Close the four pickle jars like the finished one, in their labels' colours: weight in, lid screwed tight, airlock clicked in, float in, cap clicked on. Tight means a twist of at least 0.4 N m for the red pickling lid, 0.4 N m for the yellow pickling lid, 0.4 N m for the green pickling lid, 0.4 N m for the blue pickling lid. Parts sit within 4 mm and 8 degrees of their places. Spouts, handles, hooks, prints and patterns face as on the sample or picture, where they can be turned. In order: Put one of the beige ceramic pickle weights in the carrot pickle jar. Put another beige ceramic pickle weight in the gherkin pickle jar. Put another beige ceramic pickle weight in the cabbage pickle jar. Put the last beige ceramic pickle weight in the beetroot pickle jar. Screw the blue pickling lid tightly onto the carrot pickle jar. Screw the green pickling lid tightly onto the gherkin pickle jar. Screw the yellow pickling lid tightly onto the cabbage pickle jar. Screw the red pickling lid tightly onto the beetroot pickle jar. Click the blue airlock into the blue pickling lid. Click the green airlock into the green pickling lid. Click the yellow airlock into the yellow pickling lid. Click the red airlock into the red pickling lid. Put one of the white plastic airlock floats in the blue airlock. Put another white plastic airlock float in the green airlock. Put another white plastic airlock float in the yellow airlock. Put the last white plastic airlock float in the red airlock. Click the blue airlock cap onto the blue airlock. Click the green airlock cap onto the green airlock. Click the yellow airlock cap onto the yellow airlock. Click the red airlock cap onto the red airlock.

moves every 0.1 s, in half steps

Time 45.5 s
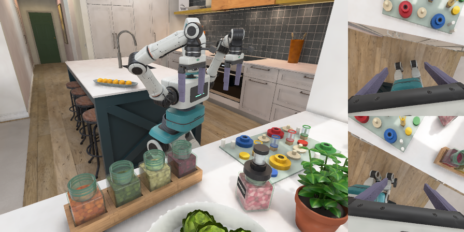C522 R524570471500600500436500423128e463538497 L584575532500600500436500423128e586527604

hold
R500496500 L500496500
R500488500e500488500 L500488500e500488500
R500476500e500476500 L500478500e500474500
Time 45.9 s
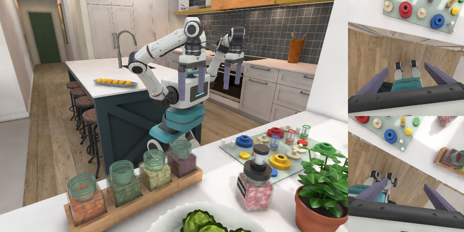C522 R524568471500600500436500423128e464537497 L584573532500600500436500423128e586526604

R500466500e500464500 L500466500e500464500
R500458500e502460501 L500456500e499460498
R500448500e505456503 L500448500e499460496
R500452500e502458501 L500452500e499460498
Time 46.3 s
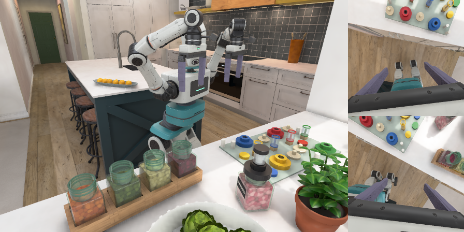C522 R524558471500600500436500423128e464528498 L584563532500600500436500423128e586518604

R500460500e500460500 L500460500e500460500
R500462500e500460500 L500462500e500460500
R500460500e500460500 L500460500e500460500
R500462500e498460501 L500462500e500460500
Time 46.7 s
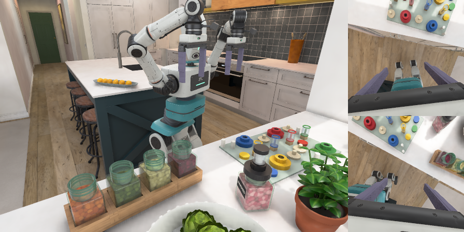C522 R524549471500600500436500423128e464519498 L584554532500600500436500423128e586509604

R500462500e500460500 L500462500e500460500
R500460500e500460500 L500460500e500460500
R500460500e500460500 L500458500e500460500
R500460500e500460500 L500460500e500460500
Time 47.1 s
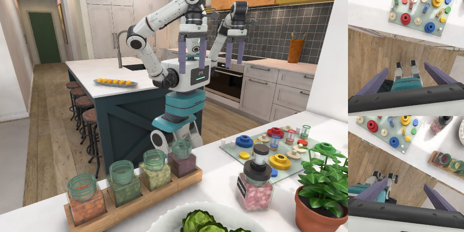C522 R524540471500600500436500423128e464510498 L584545532500600500436500423128e586500604

R500462500e499462498 L500462500e501460502
R500462500e499462498 L500462500e501460502
R500462500e500460500 L500462500e501460502
R500460500e500460500 L500462500e500460500
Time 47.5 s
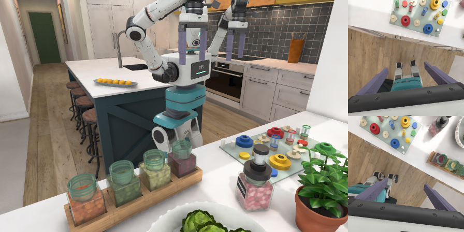C522 R524531471500600500436500423128e464501498 L584537532500600500436500423128e586491604

R500462500e500460500 L500462500e500460500
R500470500e495464497 L500468500e502460501
R500480500e495472497 L500480500e503466503
R500490500 L500492500
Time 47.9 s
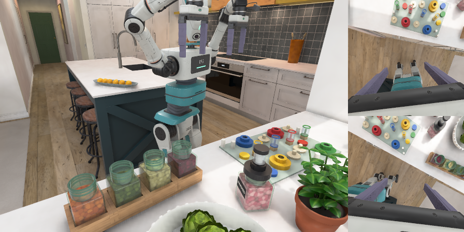C522 R524525471500600500436500423128e463493497 L584531532500600500436500423128e586483604

hold
hold
hold
hold
B500500498
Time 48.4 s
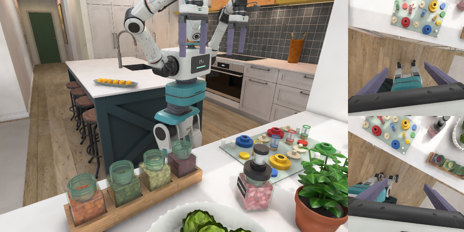C522 R524525471500600500436500423128e463493498 L584531532500600500436500423128e586483604

B500500493
B500500486
B500500477
B500500469
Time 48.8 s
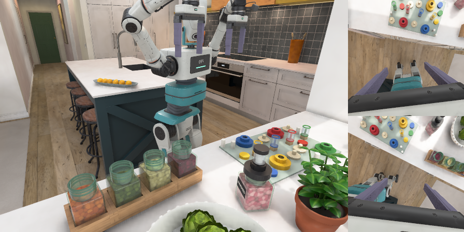C522 R520525471500600500434500425128e459493500 L582531530500600500434500425128e586483601

L498498499 B500500461
R498500501 B500500454
B500500448
B500500442
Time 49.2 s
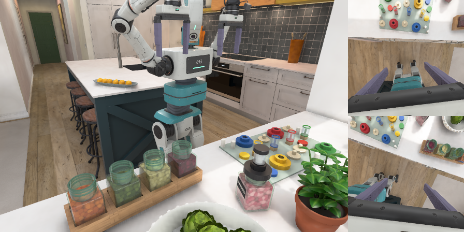C522 R501525472500600500423500436128e446493509 L571531521500600500423500436128e586483592

R498500501 B500500437
B500500432
B500500427
B500500424
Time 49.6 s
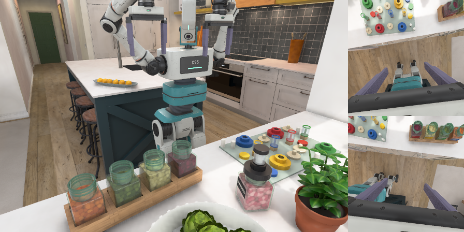C522 R479526477500600500413500450128e429493526 L556531513500600500413500450128e583483578

L498500501 B500500422
B500500420
B500500419
L500500500 B500500420
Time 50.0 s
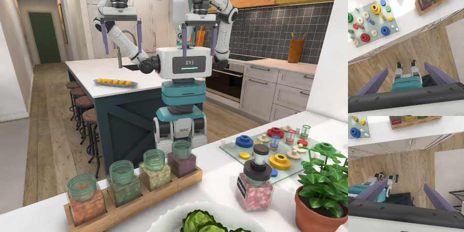C522 R447526492500600500403500476128e414493550 L531531505501600500403501476128e576483562

B500500421
B500500422
B500500424
B500500428
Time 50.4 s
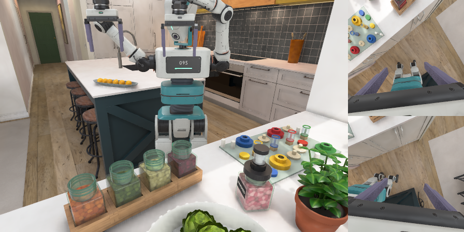C522 R426526510500600500400500497128e406493576 L511531505501600500400501497128e566483549

B500500432
B500500437
B500500442
B500500448
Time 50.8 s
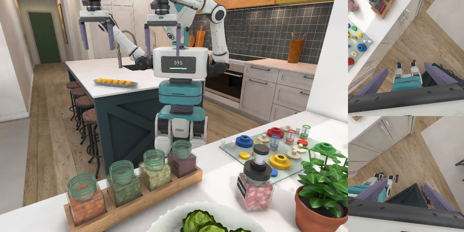C522 R410526530500600500402500518128e404493599 L492531508501600500402501518128e556483541

B500500455
B500500462
R501500498 L502500499 B500500470
B500500478
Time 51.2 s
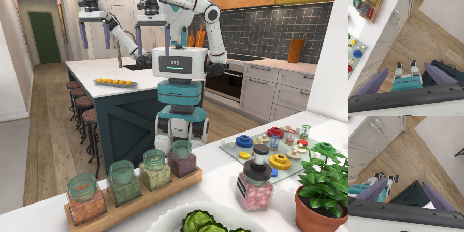C522 R402525545500600500405500531128e405493613 L481531512501600500405501531128e549483536

L501500498 B500500485
L501500498
R499500498 B504500499
B514500500
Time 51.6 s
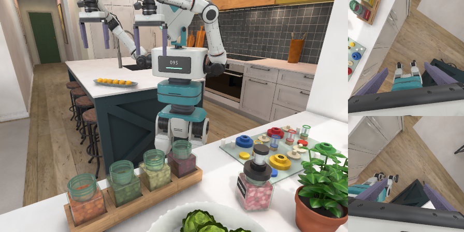C522 R400525549500600500406500534128e405493615 L478531513500600500406500534128e547483535

B525500500
B536500500
B546500500
R499500498 B553500500
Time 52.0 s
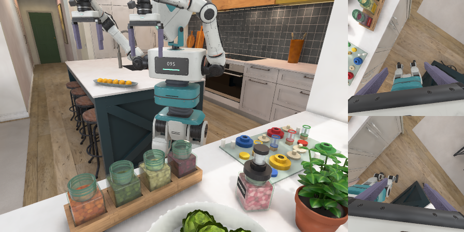C522 R395525535500600500406500534128e400493601 L473531499500600499406500534128e542483521

B559500500
B563500499
B565500499
B564500500
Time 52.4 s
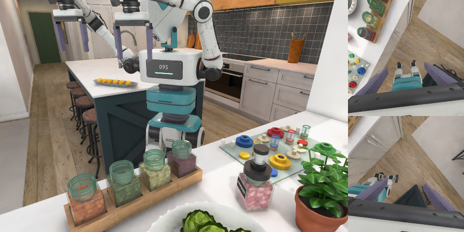C522 R386525509500600500406500534128e391493575 L463531473500600500406500534128e532483495

B562500500
B558500500
B551500500
B543500500
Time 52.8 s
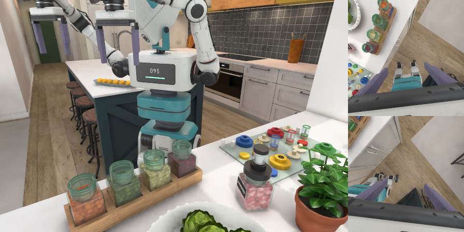C522 R377526484500600500406500534128e382493551 L454531448500600500406500534128e523483471

B535500500
B525500500
B513500500
B503500502
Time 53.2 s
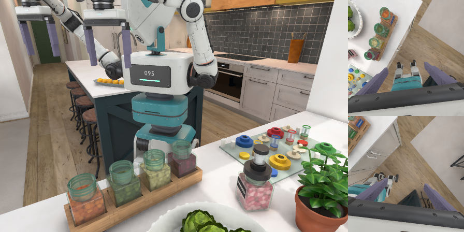C522 R372526473500600500406500534128e378493540 L450531437500600500406500534128e519483460

B499500511
B499500525
R501500496 B500500539
R502502493 L503502495 B501500551
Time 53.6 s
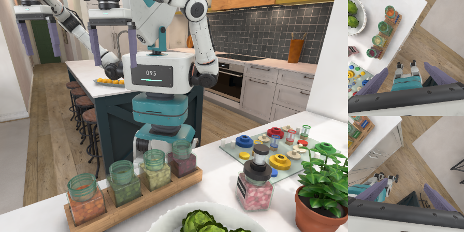C522 R376525466500600500404500528128e377493532 L456531436500600500404500528128e524483462

B501500560
B501500567
B500500571
B500500572
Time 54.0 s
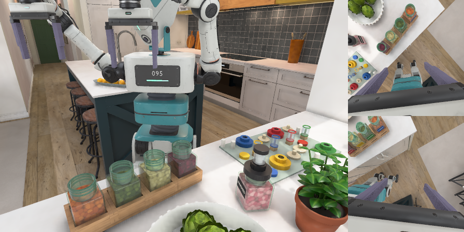C522 R390526443500600500400500508128e377493509 L475531430500600500400500508128e535482470

B500500571
B500500567
B500500559
B500500549
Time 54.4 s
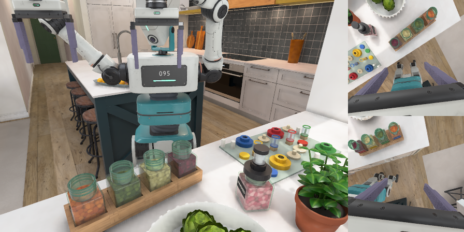C522 R407526426500600500401500489128e383493486 L492531429500600500401500489128e545482480

B500500538
R498500501 B500500525
B500500511
R496500501 L498500501
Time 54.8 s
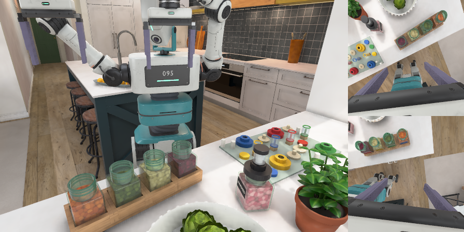C522 R417525418500600500402500479128e386493477 L502531429500600500402500479128e548482485

hold
hold
hold
L529516501500492500460
